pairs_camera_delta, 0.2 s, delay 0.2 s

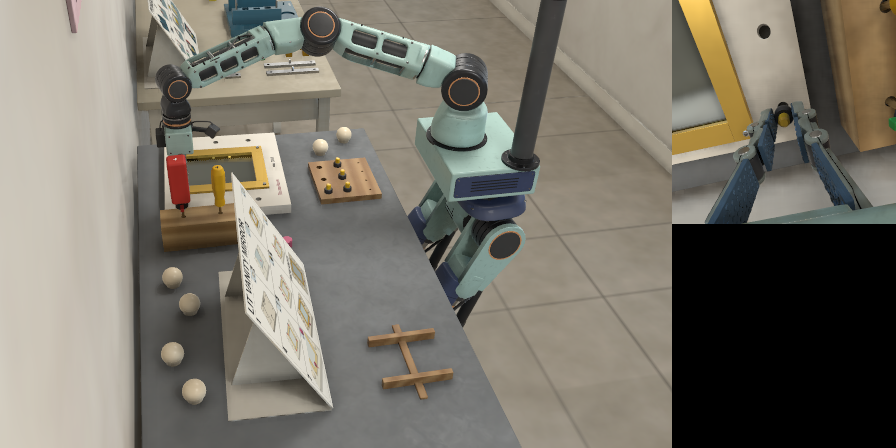R -368 -85 1832, -4 80 60, 21 59 -78, 20. Base. Camera 1109, 3 -80 -59

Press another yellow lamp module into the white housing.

position x=-1 y=+22 z=+17 grip=-20 | base forward=+0 left=+0 turn_left=+0.0
